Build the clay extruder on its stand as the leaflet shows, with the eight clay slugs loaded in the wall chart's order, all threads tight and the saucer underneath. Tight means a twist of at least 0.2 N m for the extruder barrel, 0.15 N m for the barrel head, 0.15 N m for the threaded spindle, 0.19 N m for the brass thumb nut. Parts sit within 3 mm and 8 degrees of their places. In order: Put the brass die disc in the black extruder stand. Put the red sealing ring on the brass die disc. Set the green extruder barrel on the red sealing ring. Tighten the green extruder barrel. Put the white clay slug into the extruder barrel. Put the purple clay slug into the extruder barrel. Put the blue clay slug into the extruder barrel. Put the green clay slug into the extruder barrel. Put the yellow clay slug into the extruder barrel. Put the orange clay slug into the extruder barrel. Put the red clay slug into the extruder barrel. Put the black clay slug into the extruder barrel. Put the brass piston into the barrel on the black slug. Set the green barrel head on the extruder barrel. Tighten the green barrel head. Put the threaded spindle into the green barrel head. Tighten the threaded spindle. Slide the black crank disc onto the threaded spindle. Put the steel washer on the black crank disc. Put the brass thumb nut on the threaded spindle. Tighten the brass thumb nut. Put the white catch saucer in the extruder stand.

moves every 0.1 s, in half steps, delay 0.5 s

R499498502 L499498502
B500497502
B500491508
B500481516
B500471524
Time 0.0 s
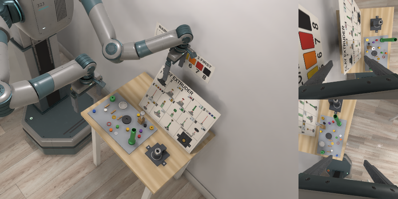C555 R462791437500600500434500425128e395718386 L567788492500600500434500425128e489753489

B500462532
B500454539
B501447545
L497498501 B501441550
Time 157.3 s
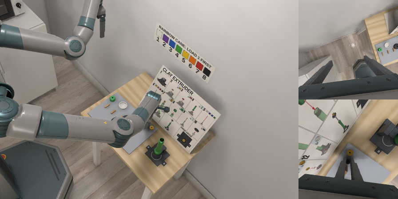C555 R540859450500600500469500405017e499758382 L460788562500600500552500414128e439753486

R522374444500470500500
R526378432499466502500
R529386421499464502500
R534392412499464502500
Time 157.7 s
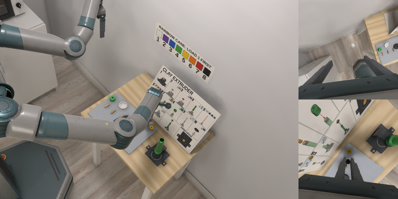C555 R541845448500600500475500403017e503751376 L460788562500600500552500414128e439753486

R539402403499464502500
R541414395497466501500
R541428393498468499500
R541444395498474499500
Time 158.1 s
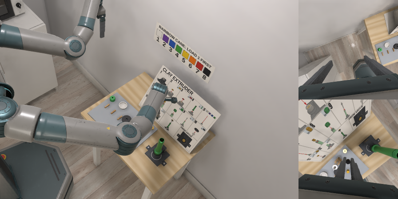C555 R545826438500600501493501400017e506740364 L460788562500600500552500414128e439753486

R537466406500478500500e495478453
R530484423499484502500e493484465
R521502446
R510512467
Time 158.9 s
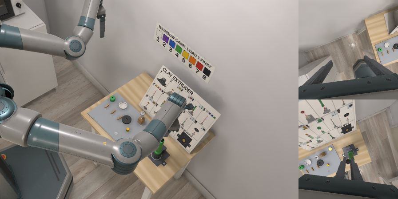C555 R558808409500600500522500402017e505729343 L460788562500600500552500414128e439753487

hold
R496498500
R491500500
R487500500
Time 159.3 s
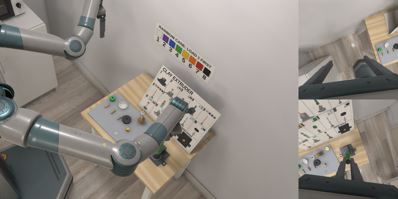C555 R559810407500600500522500403017e505729342 L460788562500600500552500414128e439753487

R485502499
R485502499
R486504497
R487506498
R490506497
R492508498
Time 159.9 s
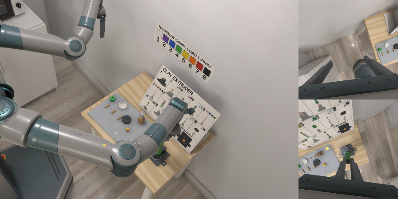C555 R558811407500600500522500403017e505729341 L460788562500600500552500414128e439753487

R494508499
R496510500
R497512501
R497510501
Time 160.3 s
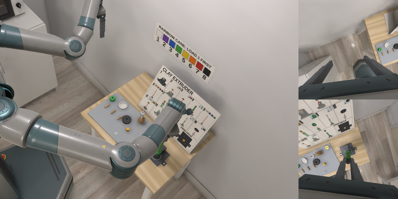C555 R556812407500600500522500403017e504730340 L460788562500600500552500414128e439753487

hold
hold
hold
hold
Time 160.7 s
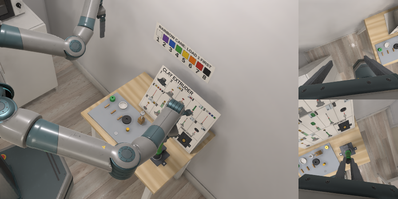C555 R556814406500600500522500403017e504731340 L460788562500600500552500414128e439753487

R497498501501500498509
hold
hold
hold
hold
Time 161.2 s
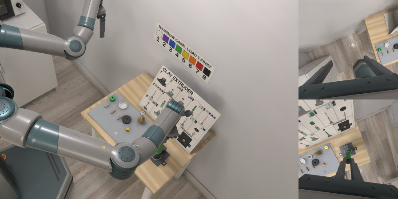C555 R556815406500600500522500403017e504731340 L460788562500600500552500414128e439753487

hold
R490480506500500500504
R478466516
R455462535
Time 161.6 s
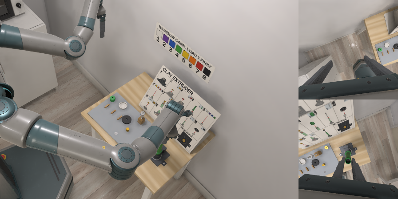C555 R556815406500600500522500403026e504731340 L460788562500600500552500414128e439753487

R431474556
R410498575
R398520585
R394542587
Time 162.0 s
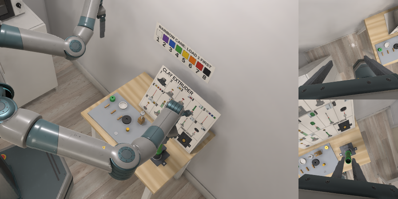C555 R555813407500600500522500403030e504731340 L460788562500600500552500414128e439753487

R395558586500502500500
R400572581
R405582575
R414594571
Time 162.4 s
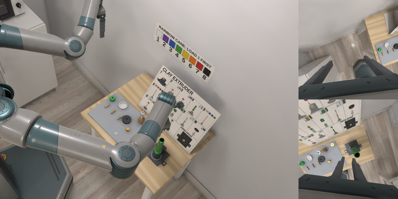C555 R545811415500600500522500403030e504730340 L460788562500600500552500414128e439753487

R421602565
R434610554
R448610541
R464600526
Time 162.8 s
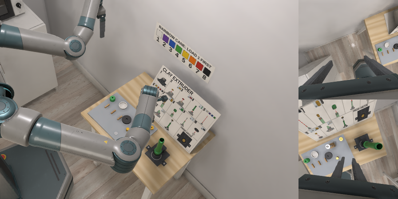C555 R528822430501600500522500402030e505737349 L460788562500600500552500414128e439753487

R476586517
R486564511
R491546504500502500500
R496524503
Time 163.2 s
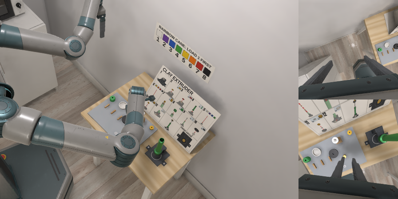C555 R517839439500600500521500402030e504747358 L460788562500600500552500414128e439753486

hold
hold
hold
hold
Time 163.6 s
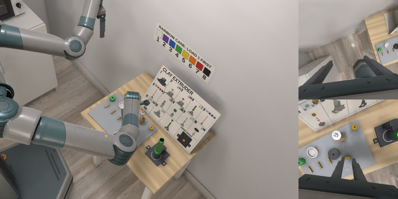C555 R514851441500600500521500402030e502754362 L460788562500600500552500414128e439753486

R497508501
R497518501
R497524501
R497524501
R497518501
R498512499
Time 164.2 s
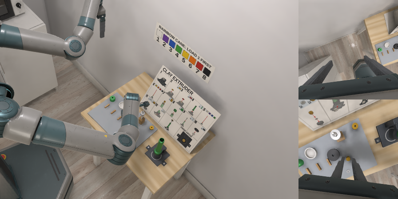C555 R514853441500600500521500402030e501755363 L460788562500600500552500414128e439753486

R498506499
hold
hold
R497498501500498500484
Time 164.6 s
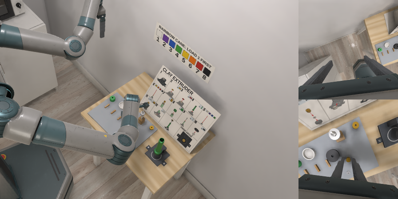C555 R514856441500600500521500402030e501757363 L460788562500600500552500414128e439753486

hold
hold
hold
R497496501501500498495
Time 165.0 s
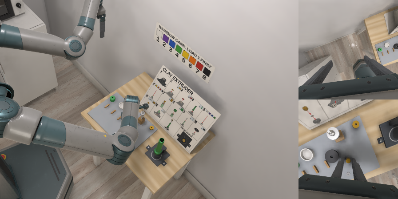C555 R514858441500600500521500402030e500758364 L460788562500600500552500414128e439753486

hold
hold
hold
R498480499e506486505
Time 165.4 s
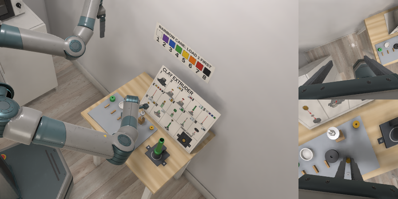C555 R514858441500600500521500402018e500758364 L460788562500600500552500414128e439753486

R498458499
R505426496
R510404489499500502500
R521386481
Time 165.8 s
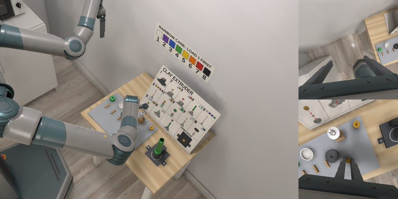C555 R514858441500600500521500402018e500758364 L460788562500600500552500414128e439753486

R530380473
R542378463
R553382453
R563390447
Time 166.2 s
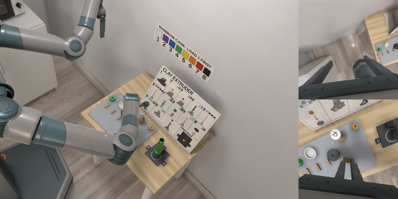C555 R515850441501600500521500402018e502752361 L460788562500600500552500414128e439753486

R571398440
R579408435
R583416430498498499500
R588426429
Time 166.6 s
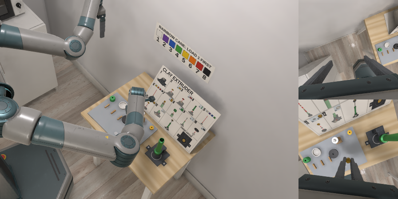C555 R521831436500600500521500402018e505742354 L460788562500600500552500414128e439753486

R591436423
R590448425
R588462426500500500500
R578482436
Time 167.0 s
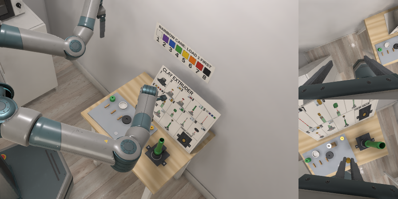C555 R533816426500600500522500402018e505734346 L460788562500600500552500414128e439753486

R563500447
R542514463
R523518478
hold
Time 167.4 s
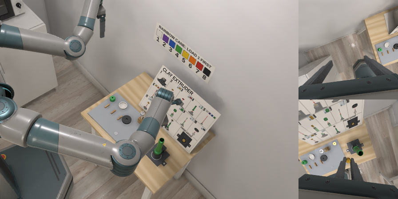C555 R548808414500600500522500403018e505729341 L460788562500600500552500414128e439753487

R502506496
hold
hold
hold
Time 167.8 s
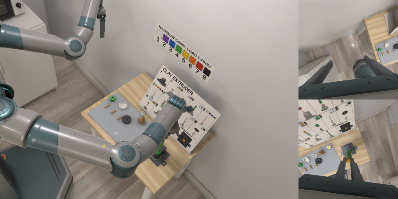C555 R557809407499600500522500403018e504729340 L460788562500600500552500414128e439753487

hold
R495496502
R491498500
R487500500
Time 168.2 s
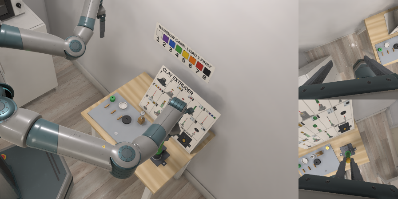C555 R558810407500600500522500403018e504730340 L460788562500600500552500414128e439753487

R486502497
R486502497
R486504497
R487506498
R489506499
R493506501
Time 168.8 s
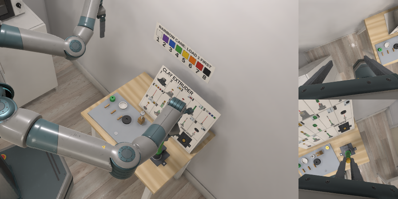C555 R557810407500600500522500403018e504730340 L460788562500600500552500414128e439753487

R495506502
R496508503
R497508501
R497508501
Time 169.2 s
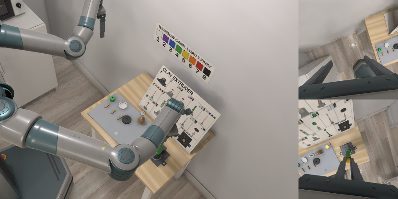C555 R555812406500600500522500403018e504731338 L460788562500600500552500414128e439753487

R497508501
R497506501
hold
hold
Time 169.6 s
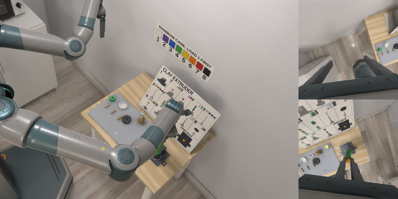C555 R555813406500600500522500403018e504731339 L460788562500600500552500414128e439753487

R496498500
hold
hold
R497496501500500500510
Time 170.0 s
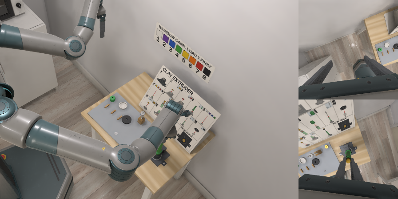C555 R555815406500600500522500403018e504732339 L460788562500600500552500414128e439753487

R497496501500500500508
hold
hold
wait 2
R493478505500498500520
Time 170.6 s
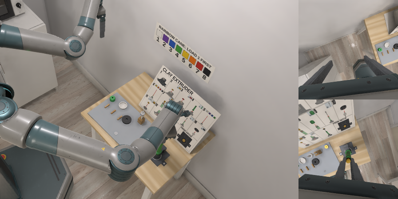C555 R555815406500600500522500403028e504732339 L460788562500600500552500414128e439753487

R486458513e504480506
R469442538501496498500e508474515
R449440564e510472525
R428452591498494499500
R417468608498494499500
R410488618499492502500
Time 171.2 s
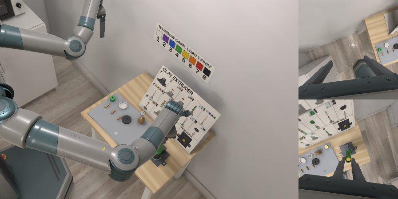C555 R554814406500600500523500403044e504731339 L460788562500600500552500414128e439753487

R406502622500492500500
R404514621500490500500
R404522621500490500500
R407530621500490500500
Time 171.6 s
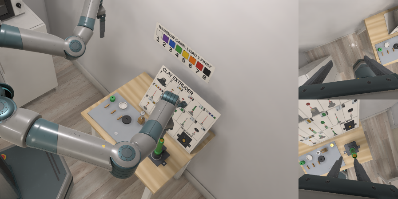C555 R547805416500600500525500403046e505727343 L460788562500600500552500414128e439753487

R407536619502490501500
R407542619502490501500
R408548617502490501500
R409554615500490500500
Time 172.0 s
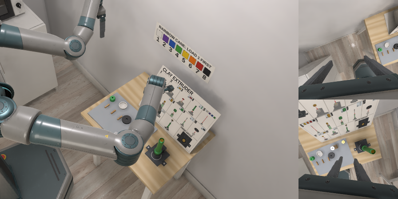C555 R533806435501600500529499404046e507729356 L460788562500600500552500414128e439753486

R411560612500490500500
R415566609500490500500
R418572606502492501500
R421584601501492498500
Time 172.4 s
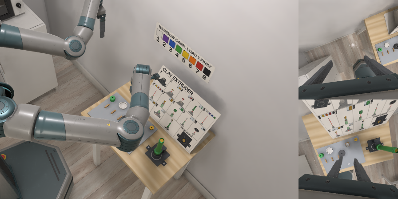C555 R518812454500600500535500406046e507734372 L460788562500600500552500414128e439753486

R426592597501492498500
R432598584501492498500
R444600570503494499500
R459594549503494499500
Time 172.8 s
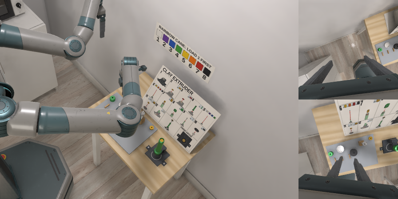C555 R506820470500600499539499408046e504739386 L460788562500600500552500414128e439753486

R472584533
R485564517
R491546509
R496526503
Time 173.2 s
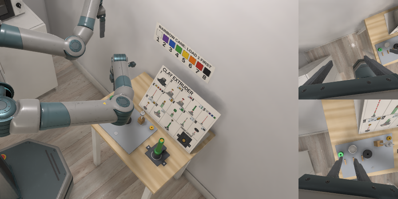C555 R493837487500600499543499410046e495751406 L460788562500600500552500414128e439753486

hold
hold
hold
hold
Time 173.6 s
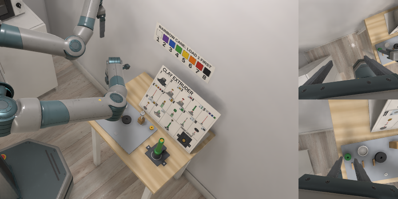C555 R489849492500600499545500411046e491756411 L460788562500600500552500414128e439753486

hold
hold
R499498497
hold
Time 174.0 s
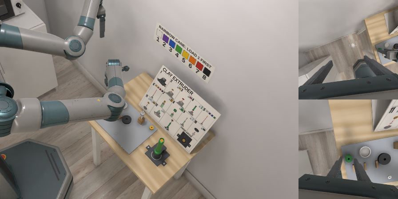C555 R489852493500600500545500411046e489758411 L460788562500600500552500414128e439753486

hold
R500512496
R500524496
R500532496
R499532497
R498524499
R498516499
hold
R498502499
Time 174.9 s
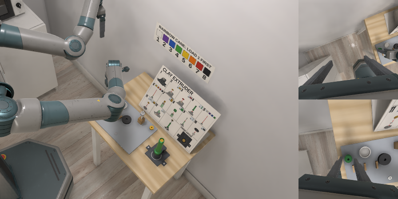C555 R489855492500600500545500411046e489760411 L460788562500600500552500414128e439753486

R498500499
R498500499500500500483
hold
hold
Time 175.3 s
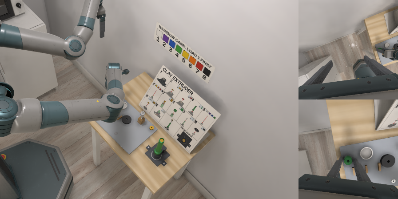C555 R489859492500600500545500411046e488762412 L460788562500600500552500414128e439753486

hold
hold
R499498497500500500493
R499498497500500500504
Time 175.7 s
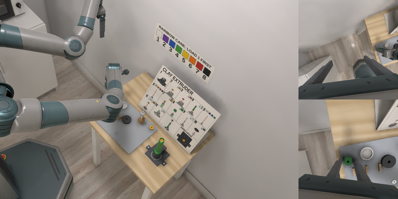C555 R489859492500600500545500411033e487762412 L460788562500600500552500414128e439753486

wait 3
R498498499
hold
hold
R498478499
R499454497
R505420491
R512398481
R524382467
R535374453
R547376439
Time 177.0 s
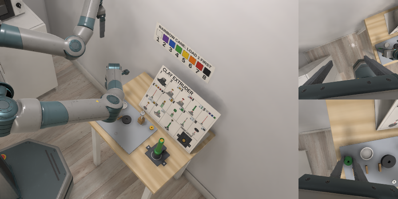C555 R489859492500600500545500411034e487762412 L460788562500600500552500414128e439753486

R558384426
R565394417499498502500
R572404409
R576412404
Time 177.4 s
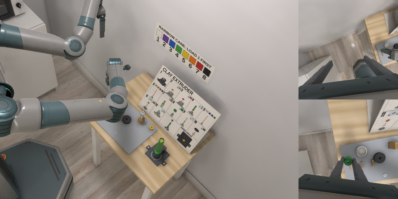C555 R492843489501600500545500411034e495751405 L460788562500600500552500414128e439753486

R580420402
R582430398
R585436395
R587444392
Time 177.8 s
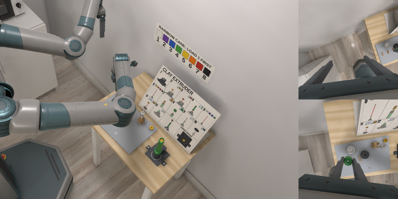C555 R500827480500600501545500411034e501743396 L460788562500600500552500414128e439753486

R588448390
R589456388
R589462388
R592470387
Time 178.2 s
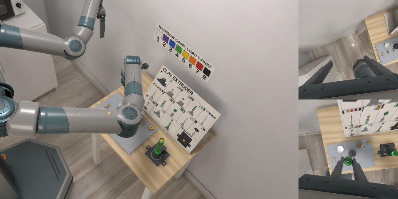C555 R513814465500600501546500411034e506735380 L460788562500600500552500414128e439753486

R592476387
R592484387498498499500
R592492387
R587504392
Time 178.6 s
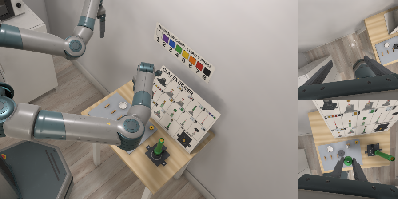C555 R529805445500600500546501411034e508729361 L460788562500600500552500414128e439753486

R579516399
R564530418
R548538437
R529538461
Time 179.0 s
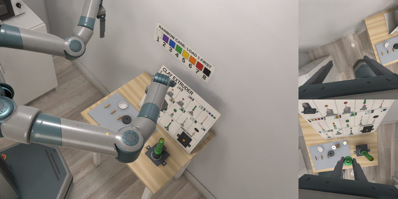C555 R544802428499600500547501412034e507727350 L460788562500600500552500414128e439753486

R515532479e498512504
R505520489e501506507
hold
R498500499
